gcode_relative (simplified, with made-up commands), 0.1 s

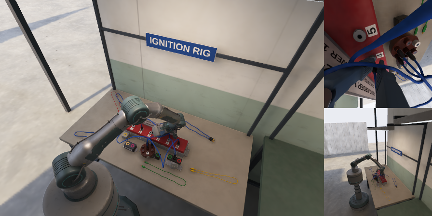R 453 -388 120, 14 50 -86, -59 74 33, 11. Base. Camera -305 -443 1179, 70 4 -71, 7 -100 2

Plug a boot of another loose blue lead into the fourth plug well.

G91 G1 X0.1 Y0.0 Z-1.2 A0.0 B0.0 C0.0 S0.3
